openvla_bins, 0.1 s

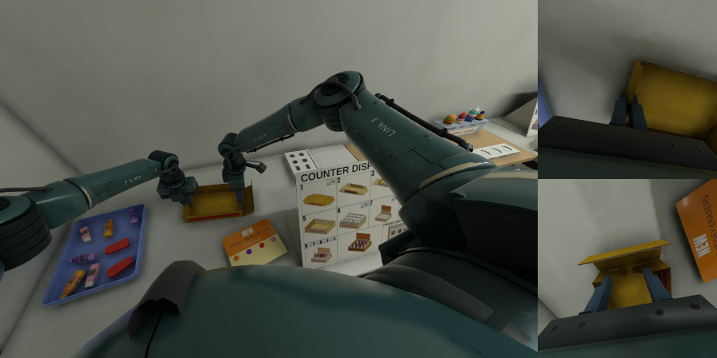R -106 51 660, 0 68 73, 14 72 -68, 54. L -298 92 661, -1 66 75, 99 -12 12, 7. Base. Head -24 47. Camera 571, 0 -68 -73

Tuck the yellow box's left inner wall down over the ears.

128 128 128 128 128 128 129 128 129 129 129 128 129 14 128 128 128 128 128
